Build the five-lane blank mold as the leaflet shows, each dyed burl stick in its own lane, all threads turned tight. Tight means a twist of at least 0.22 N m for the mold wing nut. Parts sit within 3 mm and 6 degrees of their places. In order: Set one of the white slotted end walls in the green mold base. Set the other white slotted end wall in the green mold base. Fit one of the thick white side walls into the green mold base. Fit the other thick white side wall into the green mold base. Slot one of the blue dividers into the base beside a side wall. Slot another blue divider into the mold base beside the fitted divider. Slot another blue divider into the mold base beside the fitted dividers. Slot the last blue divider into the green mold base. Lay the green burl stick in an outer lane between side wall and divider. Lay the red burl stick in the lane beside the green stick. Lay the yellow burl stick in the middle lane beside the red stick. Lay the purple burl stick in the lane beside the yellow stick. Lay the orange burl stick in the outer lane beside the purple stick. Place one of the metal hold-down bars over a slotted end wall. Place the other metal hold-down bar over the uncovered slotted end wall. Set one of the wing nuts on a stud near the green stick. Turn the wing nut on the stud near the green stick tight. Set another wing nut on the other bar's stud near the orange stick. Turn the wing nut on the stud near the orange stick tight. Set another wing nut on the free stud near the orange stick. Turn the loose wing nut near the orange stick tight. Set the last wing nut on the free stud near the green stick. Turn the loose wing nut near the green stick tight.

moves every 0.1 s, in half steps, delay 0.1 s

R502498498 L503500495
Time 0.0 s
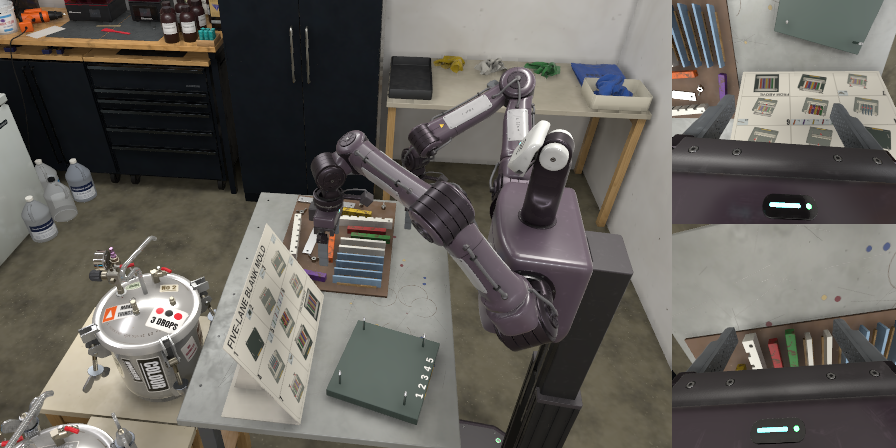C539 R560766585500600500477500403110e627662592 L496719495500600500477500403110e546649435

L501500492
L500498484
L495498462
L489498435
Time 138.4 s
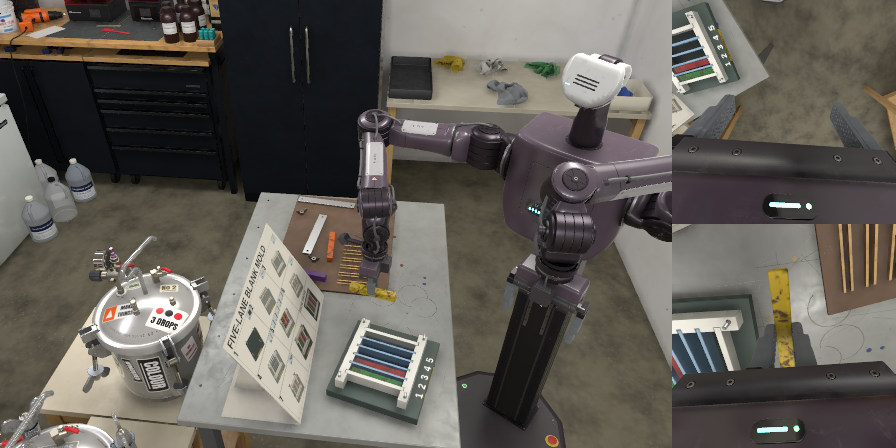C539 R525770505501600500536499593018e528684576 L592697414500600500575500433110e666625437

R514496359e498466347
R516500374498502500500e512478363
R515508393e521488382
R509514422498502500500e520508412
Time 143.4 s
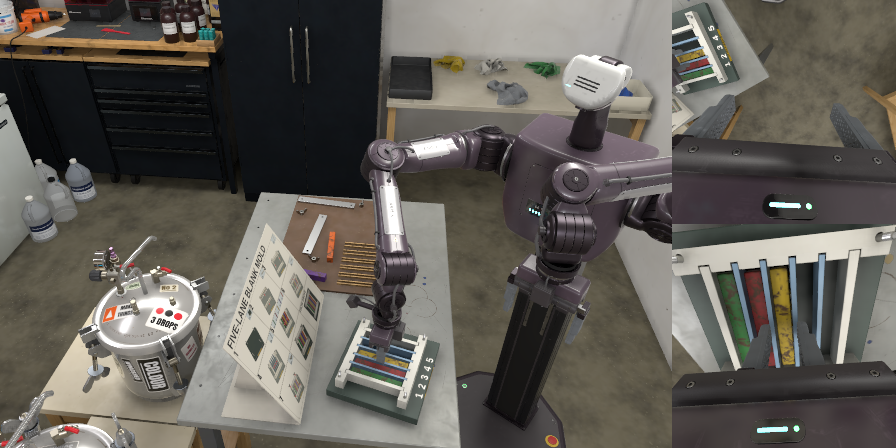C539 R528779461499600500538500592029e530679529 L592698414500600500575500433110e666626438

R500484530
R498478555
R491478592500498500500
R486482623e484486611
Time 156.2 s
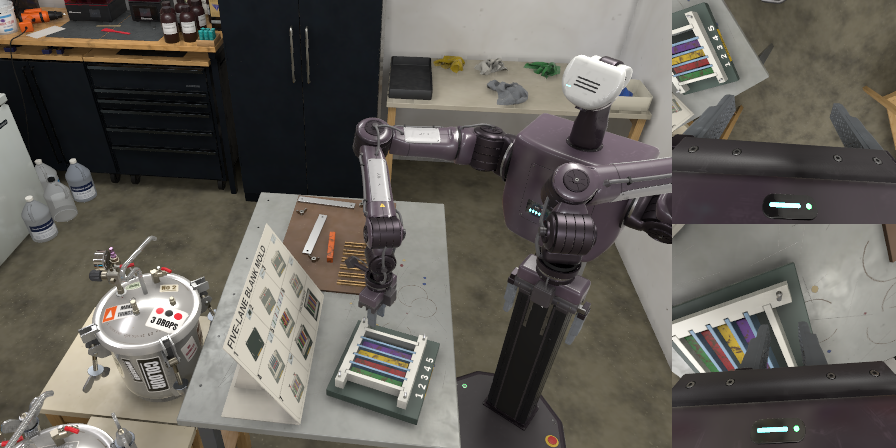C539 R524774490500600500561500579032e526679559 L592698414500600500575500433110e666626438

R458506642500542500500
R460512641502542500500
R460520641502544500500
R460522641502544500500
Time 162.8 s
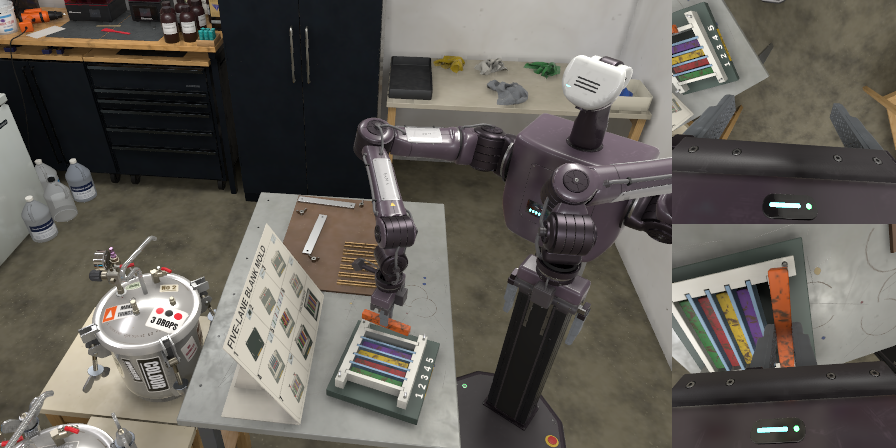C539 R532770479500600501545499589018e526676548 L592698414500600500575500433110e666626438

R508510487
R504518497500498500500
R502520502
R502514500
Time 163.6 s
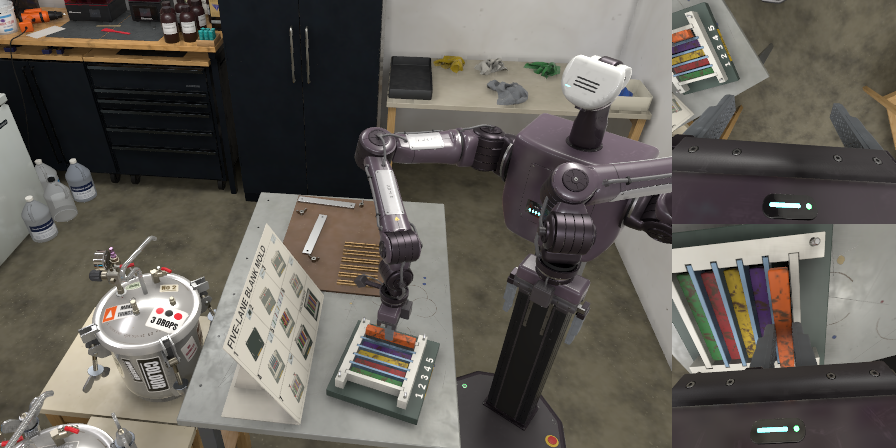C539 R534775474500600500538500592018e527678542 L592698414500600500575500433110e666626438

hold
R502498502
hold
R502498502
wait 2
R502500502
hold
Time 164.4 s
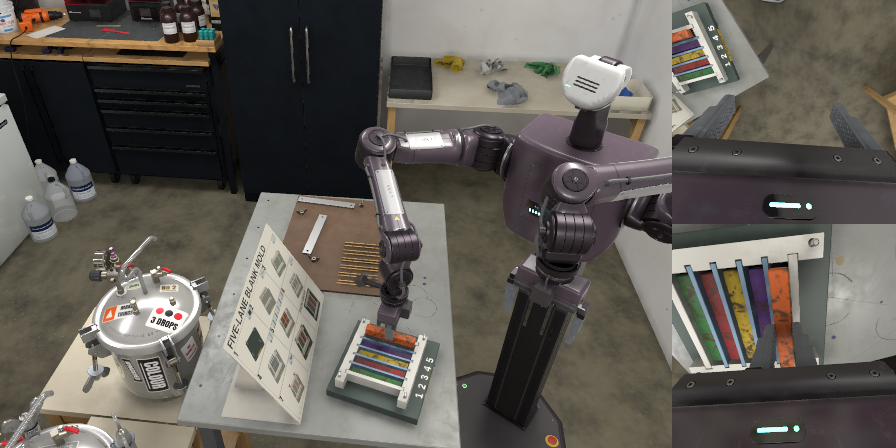C539 R534775474500600500538500592018e527678543 L592698414500600500575500433110e666626438

R502502502
R502504502
R502504502
R502506502
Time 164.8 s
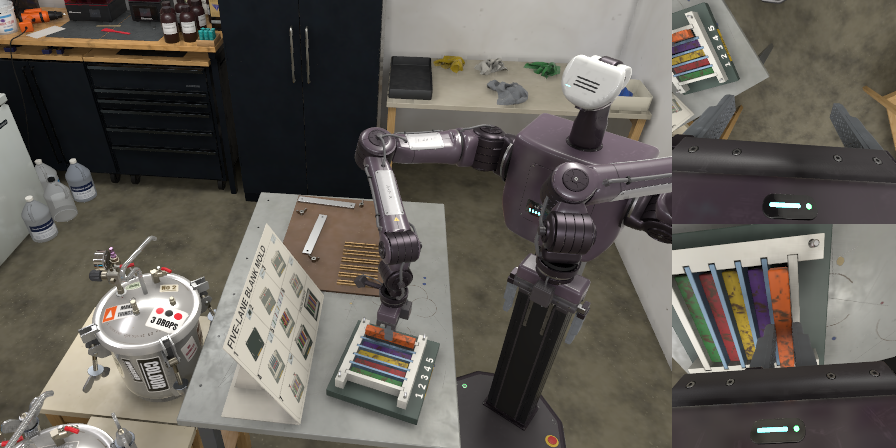C539 R534776474500600500538500592018e527679543 L592698414500600500575500433110e666626438

R504508501
R504508501
R504508499
R504508499
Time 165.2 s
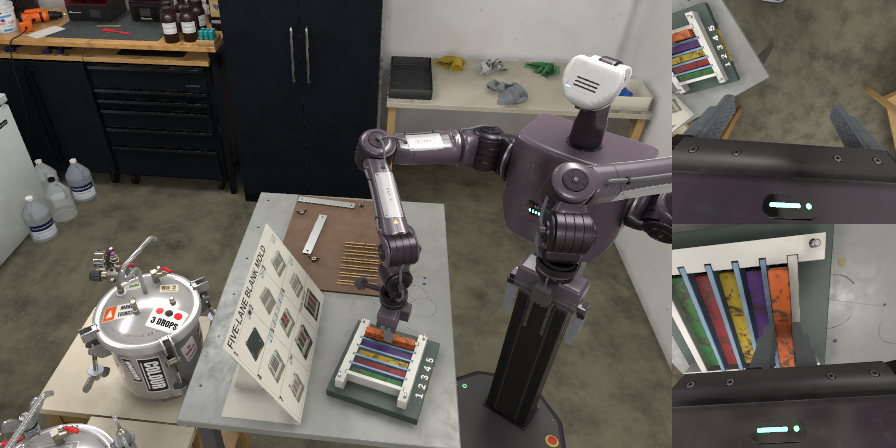C539 R534778474500600500538500592018e527680542 L592698414500600500575500433110e666626438

R502510502
R502510502
R502506502
R502504502
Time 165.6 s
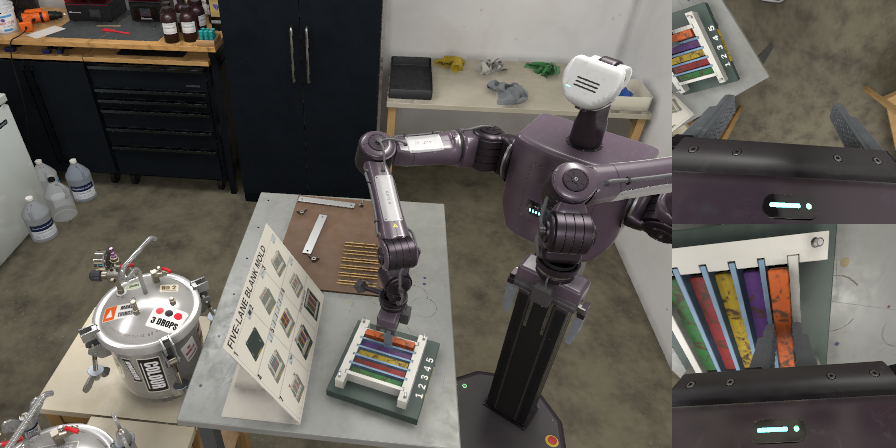C539 R534780474500600500538500592018e527681542 L592698414500600500575500433110e666626438

hold
hold
hold
R504498499500500502511
hold
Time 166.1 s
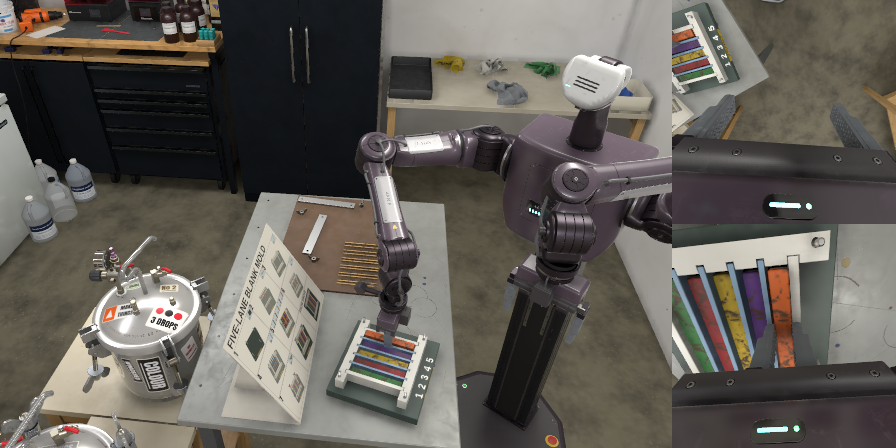C539 R534781475500600500538500592018e527681542 L592698414500600500575500433110e666626438

hold
R502498502
hold
hold
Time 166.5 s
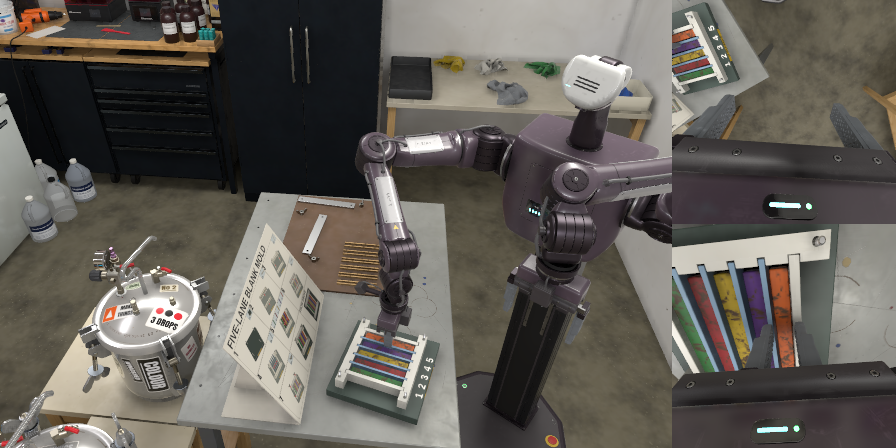C539 R534781474500600500538500592029e527681541 L592698414500600500575500433110e666626438

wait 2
R502496502
R502494502
R504492501
R504490501
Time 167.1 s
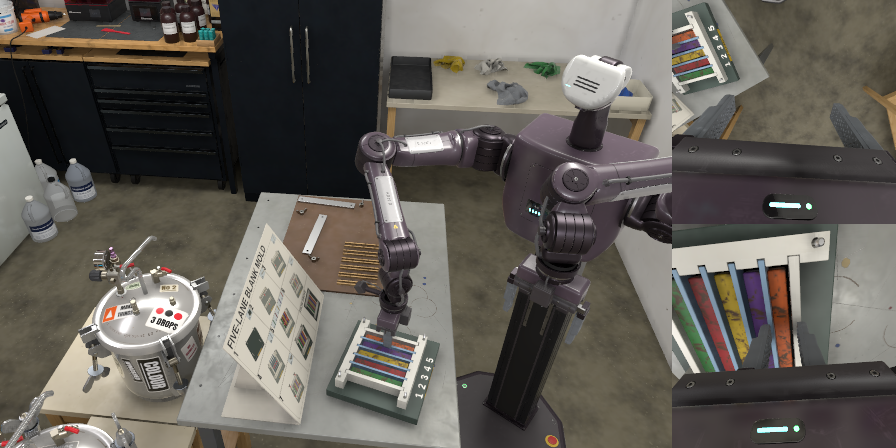C539 R534781474500600500538500592029e527681541 L592698414500600500575500433110e666626438

R502486502
R501484506500502500514
R495480521500508500500
R488478540500516500500e496486539
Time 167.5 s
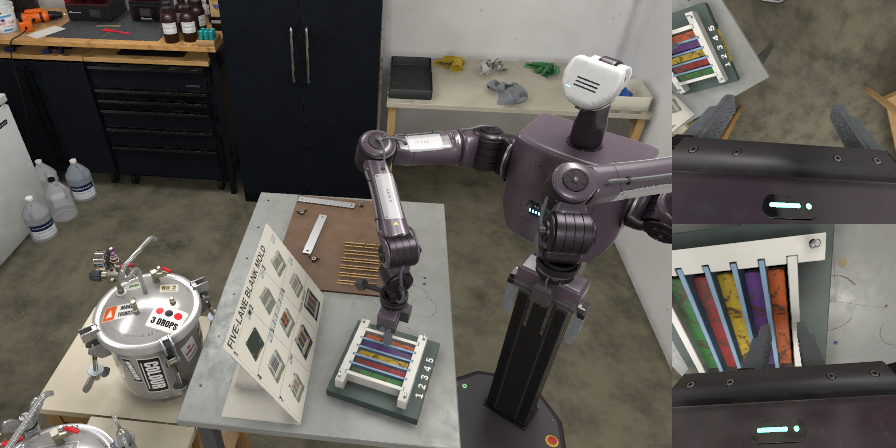C539 R534778475500600500539500592029e527680542 L592698414500600500575500433110e666626438

R478480568500524500500
R467486594500532500500
R459492619500538500500
R453498634500540500500
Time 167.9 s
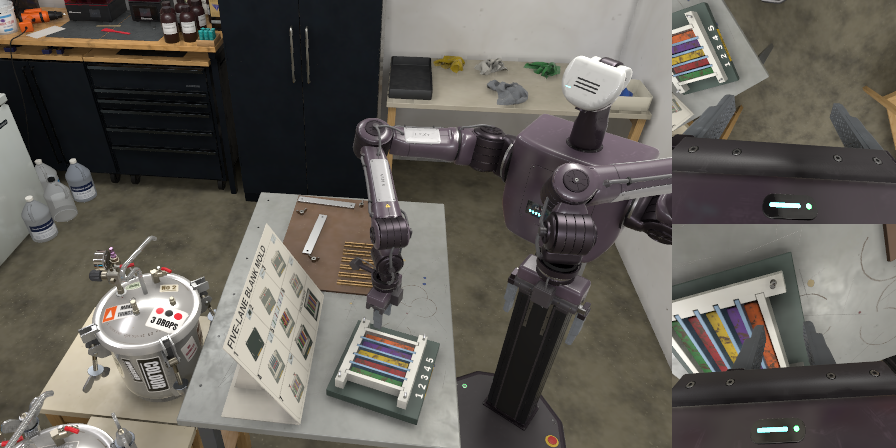C539 R528774489500600500555500584043e526679558 L592698414500600500575500433110e666626438

R450504641500542500500
R450508641500542500500
R452516640502542500500
R451522638502544500500
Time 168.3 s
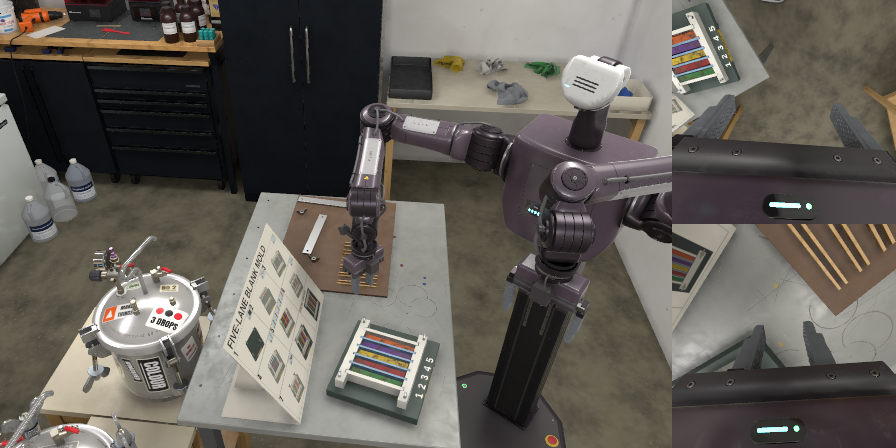C539 R517775520500600500579500562043e533684588 L592697415500600500574500433110e666626438

R450522641502544502500
R450518641500542502500
R452514640500542500500
R450508641500542500500
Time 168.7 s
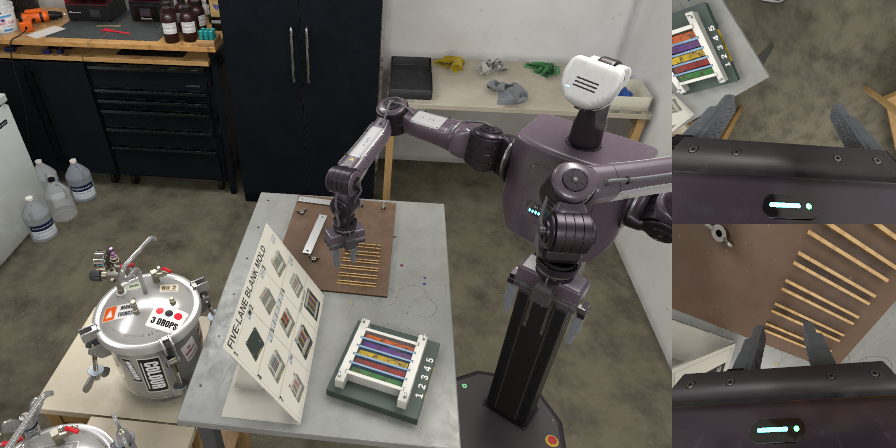C539 R505780551500600500594500533043e547689608 L592698414500600500575500433110e666626438

R452504640502542502500
R451500636502542502500
R456498626500540500500e505486505
R460496611500538500500
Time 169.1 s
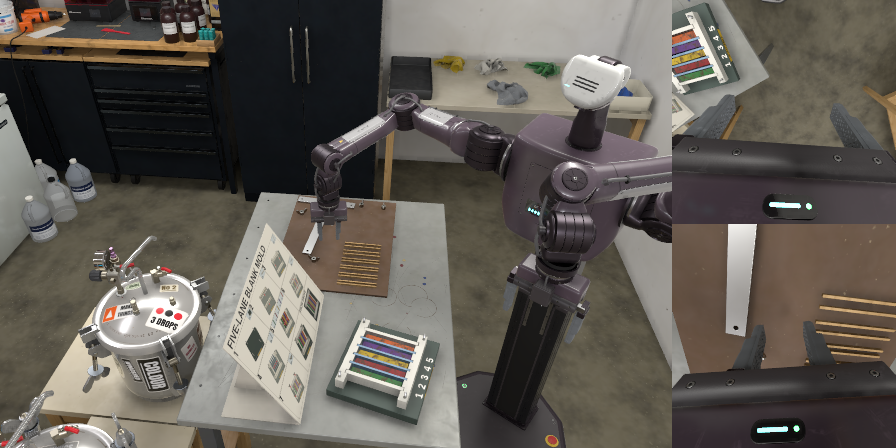C539 R494782583500600500600500500043e556689615 L592697415500600500575500433110e666626438

R470498587502532502500
R479498562502524502500
R489496534500512502500
R498498512500506502500
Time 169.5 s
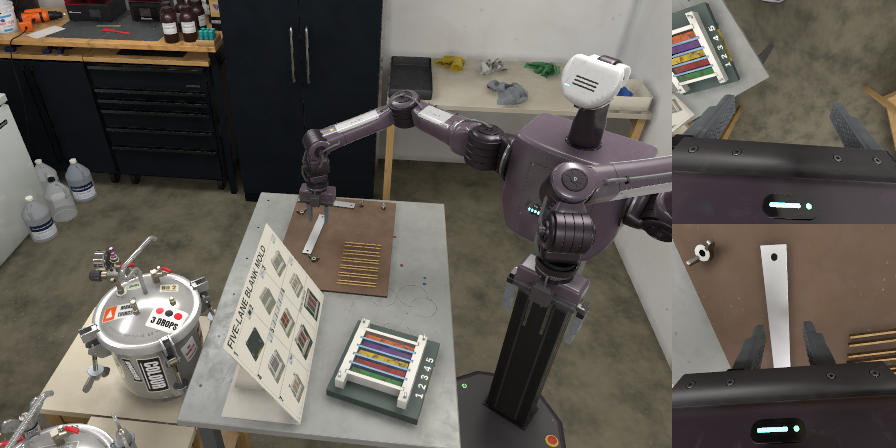C539 R486782603500600500597500476043e555687615 L592698415500600500575500433110e666626437

R503498504
hold
hold
hold
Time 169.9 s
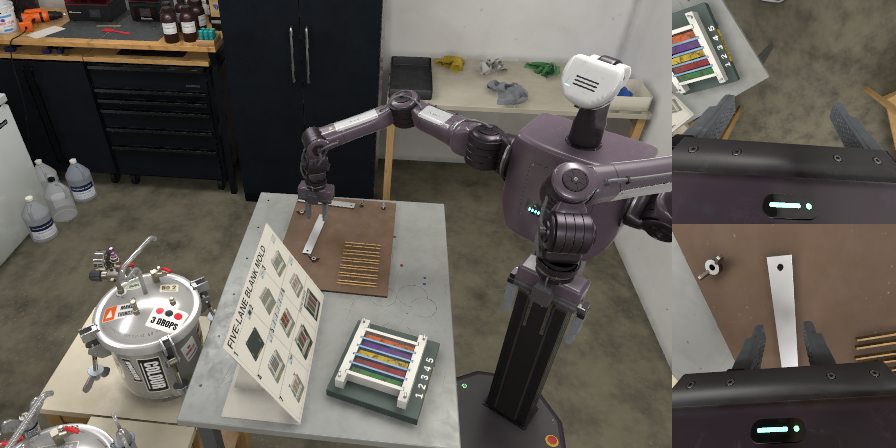C539 R486782605500600500596500473043e555687615 L592698414500600500575500433110e666626437

hold
hold
hold
R506498497
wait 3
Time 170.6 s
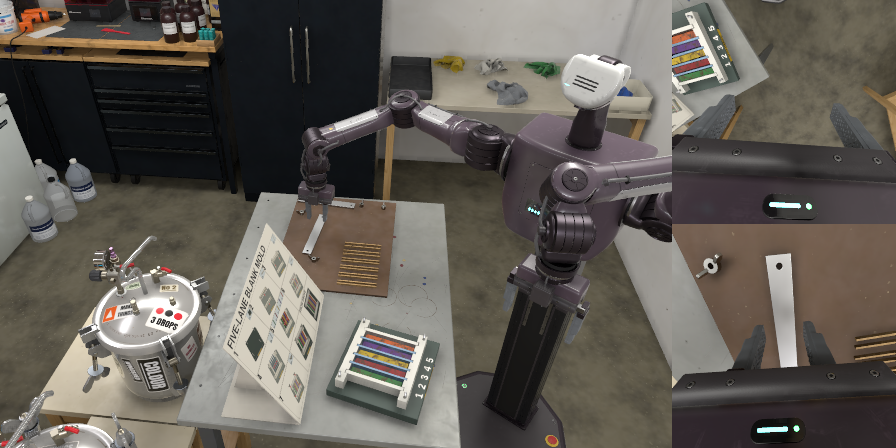C539 R486782604500600500596500473043e555687615 L592698414500600500575500433110e666626437

R502500502
R502506502
R504520499
R504532499
R504538499
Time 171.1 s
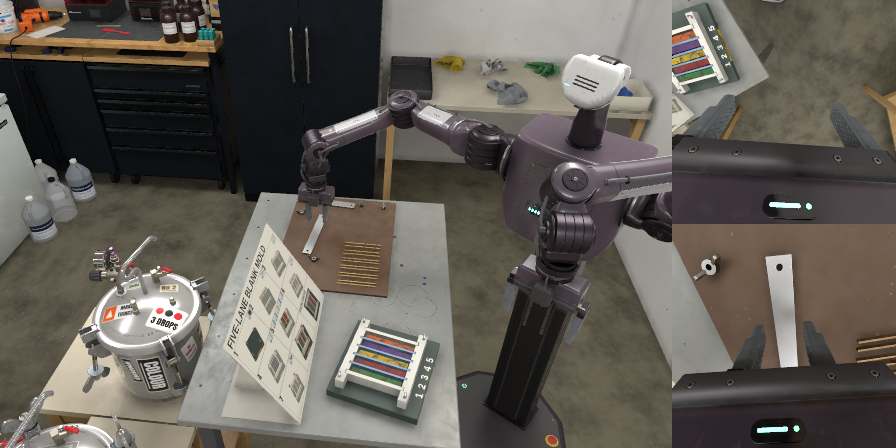C539 R486784604500600500596500473043e555687614 L592698415500600500575500433110e666626437

R502536500500500500500
R502526500
R504514501500500500500
R504504499
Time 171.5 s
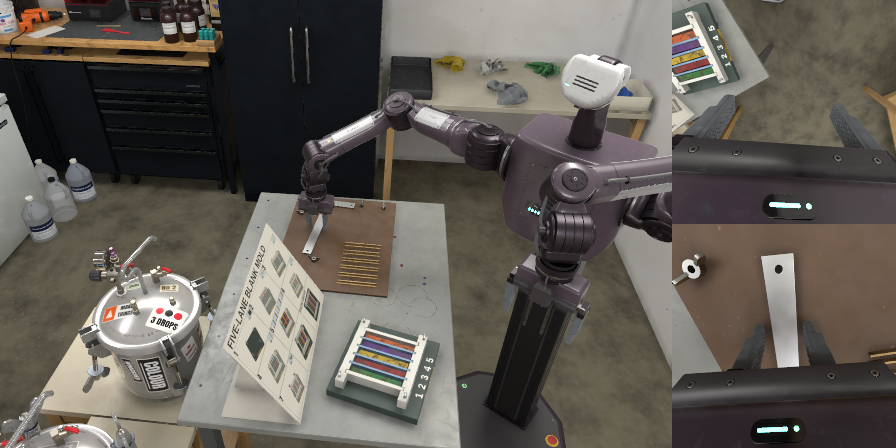C539 R486792604500600500596500473043e552687612 L592698414500600500575500433110e666626437

hold
hold
R504498499500500500460
R504498499500500500460
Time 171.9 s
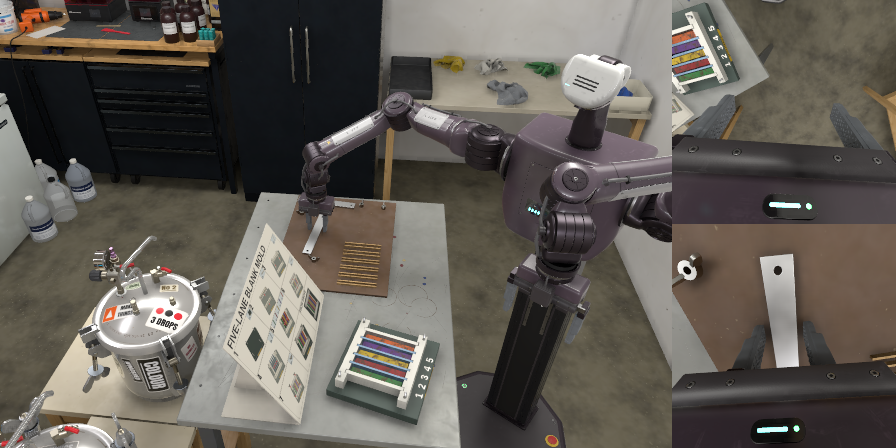C539 R486793604500600500596500473043e551687611 L592697415500600500575500433110e666626437

R504498501500500500460
hold
hold
R502496500500500500471
hold
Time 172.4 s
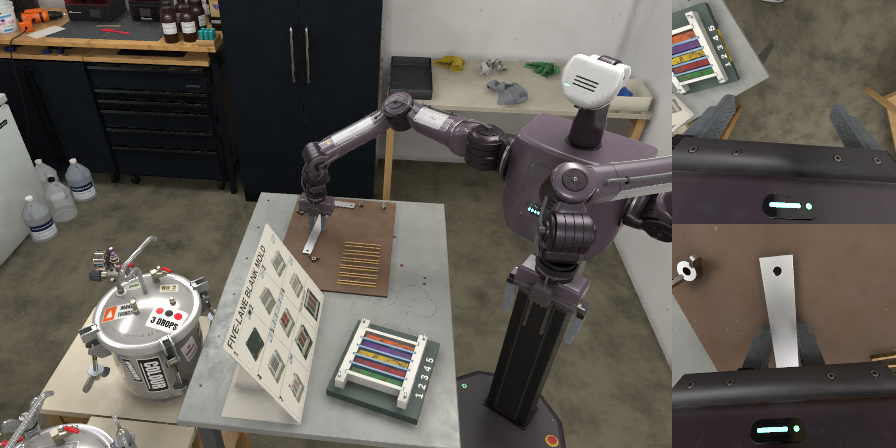C539 R486793605500600500596500473029e551687611 L592698415500600500575500433110e666626437

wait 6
R504496499
hold
hold
R504488501
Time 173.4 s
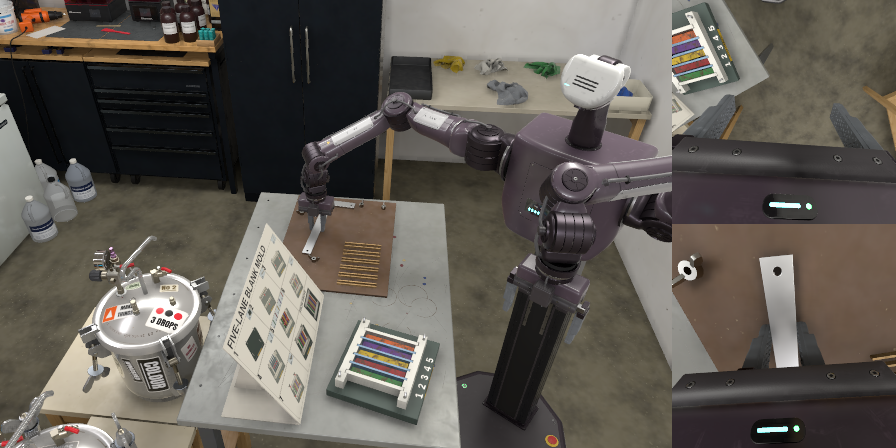C539 R486793605501600501596500473028e551687611 L592698415500600500575500433110e666626437

R504480501
R504470499
R504464499
R504470499
